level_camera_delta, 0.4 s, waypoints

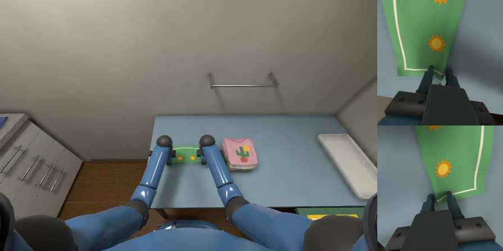R 92 842 395, 0 100 4, 0 -4 100, 34. L -118 842 392, 0 100 4, -1 4 -100, 33. Base. Head 0 52. Camera 857, 0 78 62, 100 0 0

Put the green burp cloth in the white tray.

R500502508500500500466 L499504507499500500467 B500500500 E500501
